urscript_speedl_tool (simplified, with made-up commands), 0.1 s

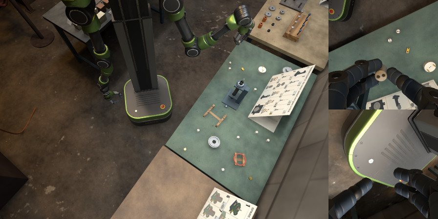R -440 1577 797, 52 84 13, 44 -40 80, 29, tips 0 -24 145, 12 23 147, -12 23 146. L 459 976 895, 0 100 0, 91 0 42, 6, tips 0 12 145, 12 -10 147, -12 -12 146. Base. Camera 2042, -2 92 40, 100 2 0

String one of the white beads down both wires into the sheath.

right: speedl(in_tool([0.004, 0.005, -0.001, 0.00, 0.00, 0.00]), a=5)
right: rq_move(197)
right: set_thumb([0.000, 0.000, 0.000])
right: set_index([0.000, 0.000, 0.000])
right: set_middle([0.000, 0.000, 0.000])
left: speedl(in_tool([-0.031, -0.016, -0.001, 0.00, 0.01, 0.09]), a=5)
left: rq_move(255)
left: set_thumb([0.000, 0.000, 0.000])
left: set_index([0.000, 0.000, 0.000])
left: set_middle([0.000, 0.000, 0.000])
set_base([0.000, 0.000, 0.00])
